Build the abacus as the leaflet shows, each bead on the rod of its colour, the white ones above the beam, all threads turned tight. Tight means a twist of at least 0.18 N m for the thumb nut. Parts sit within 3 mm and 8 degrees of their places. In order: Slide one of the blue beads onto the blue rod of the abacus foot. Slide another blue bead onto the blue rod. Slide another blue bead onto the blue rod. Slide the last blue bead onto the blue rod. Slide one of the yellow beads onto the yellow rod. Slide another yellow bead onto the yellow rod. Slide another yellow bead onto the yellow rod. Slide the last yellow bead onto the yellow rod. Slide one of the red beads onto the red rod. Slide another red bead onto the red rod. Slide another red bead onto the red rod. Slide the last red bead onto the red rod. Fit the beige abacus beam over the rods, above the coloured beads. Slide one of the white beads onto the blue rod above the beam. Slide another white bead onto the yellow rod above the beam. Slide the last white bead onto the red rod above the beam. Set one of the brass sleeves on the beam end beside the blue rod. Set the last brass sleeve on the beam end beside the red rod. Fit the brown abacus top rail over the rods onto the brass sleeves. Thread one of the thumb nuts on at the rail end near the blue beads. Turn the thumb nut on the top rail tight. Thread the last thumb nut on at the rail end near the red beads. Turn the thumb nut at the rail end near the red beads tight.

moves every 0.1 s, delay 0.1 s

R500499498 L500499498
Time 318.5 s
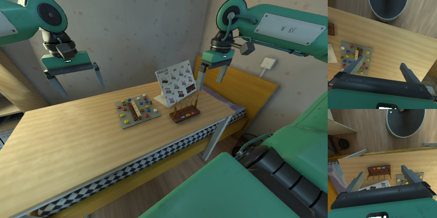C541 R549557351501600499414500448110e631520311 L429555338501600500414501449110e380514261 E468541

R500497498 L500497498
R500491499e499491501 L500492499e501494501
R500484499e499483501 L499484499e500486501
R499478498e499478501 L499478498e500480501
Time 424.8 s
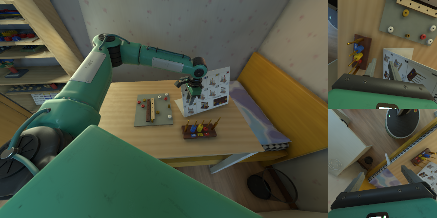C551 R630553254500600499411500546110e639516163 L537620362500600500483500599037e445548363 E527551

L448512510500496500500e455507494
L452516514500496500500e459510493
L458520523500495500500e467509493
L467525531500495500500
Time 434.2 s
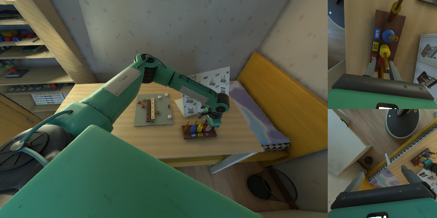C551 R630553254500600499411500546110e638516163 L566648335500600500492500600037e481564357 E527551

L499487500
L499474500
L498460500e497478502
Re500498501 L497451501e494471502
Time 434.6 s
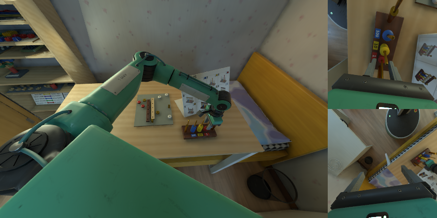C551 R630553254500600499411500546110e638516163 L566642334500600500492500600037e480561358 E527551

L493448502e492471502
L482458507e479476505
L467473515
L455487521500498500500
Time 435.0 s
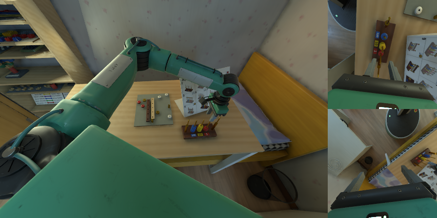C551 R630553254500600499411500546110e638516163 L563622336500600500492500600037e475549360 E527551

L451496523499496500500
L451501523499495500500e452499505
L451504523500495500500
L452505523500496501500
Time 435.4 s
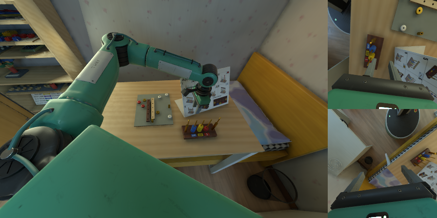C551 R630553254500600499411500546110e639516163 L543619346500600500487500599037e454547363 E527551

L451507523500496501500
L451509523500495500500e453505495
L452511522500495500500e455504493
L452512522500495500500e456505490
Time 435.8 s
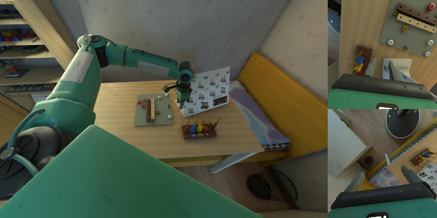C551 R630553254500600499411500546110e639516163 L522622357500600500480500598037e431549362 E527551

L453514522500495500500e460507489
L453515522500496501500
L454516522501496501500
L454519520500495500500
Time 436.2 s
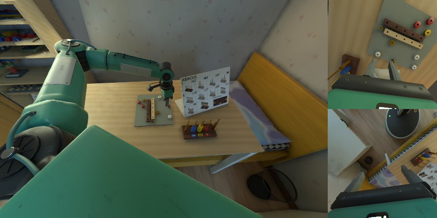C551 R630553254500600499411500546110e639516163 L502629367500600500473500596037e412552357 E527551

L455519521500495500500
L455520521500495500500e473507485
L455521521501495500500e474505485
L458521520501496500500e479506487
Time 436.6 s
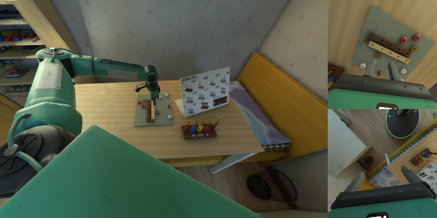C551 R630553254500600499411500546110e639516163 L482638377500600499466501594037e398556351 E527551

L461522518500497500500
L467521514500498500500
L475519511
L483515508
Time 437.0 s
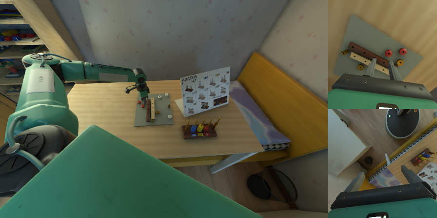C551 R630553254500600499411500546110e639516163 L466647385500600500462500592037e389558345 E527551

L490510504
L495505501
L498501500
hold
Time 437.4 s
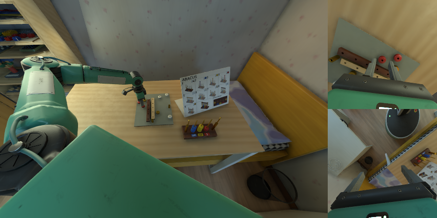C551 R630553254500600499411500546110e639516163 L460653387500600500462500592037e387560344 E527551

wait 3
L501499499
L502499499
hold
hold
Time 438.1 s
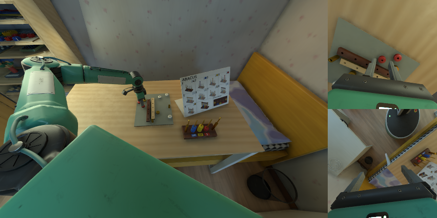C551 R630553254500600499411500546110e639516163 L461652388500600500462500592037e388560344 E527551

hold
L499504499
L499510499
L499515499
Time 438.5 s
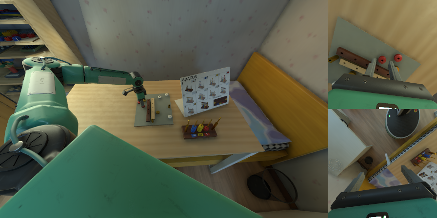C551 R630553254500600499411500546110e639516163 L461654388500600500462500592037e388560344 E527551

L499516499
L500513499e507501505
L500508499e506501504
L500503499
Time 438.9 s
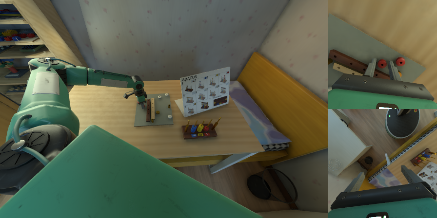C551 R630553254500600499411500546110e639516163 L461661387500600500462500592037e390562345 E527551

L499501499
hold
L499500499500500500463
hold
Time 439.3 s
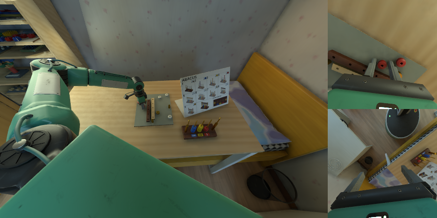C551 R630553254500600499411500546110e639516163 L461662388500600500462500592037e390563346 E527551

L500499499
hold
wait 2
L500491500
L500482499
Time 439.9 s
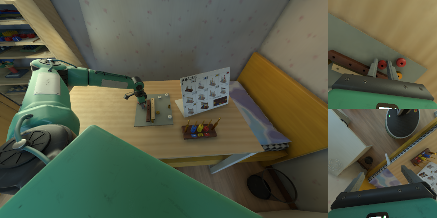C551 R630553254500600499411500546110e639516163 L461662387500600500462500592027e390563346 E527551

L504469497
L511459493
L523460488500501500500e506488505
L534468483500503501500e515489512
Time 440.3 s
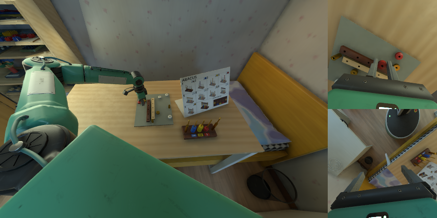C551 R630553254500600499411500546110e639516163 L463649386500600500461500592027e388560344 E527551

L541475480500504501500e522491515
L544479478500504500500e527493517
L544479477499504499500e529493517
L543479478499505499500e532493517
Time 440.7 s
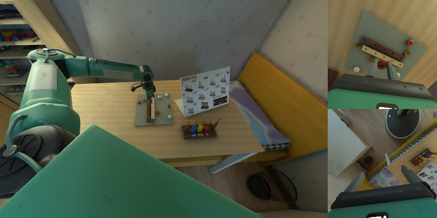C551 R630553254500600499411500546110e639516163 L480637378500600500466499594027e396555350 E527551

L543481478500505500500e535493517
L544482477500504500500e536493516
L545482477500504500500e538493515
L545483478500505500500e542493514
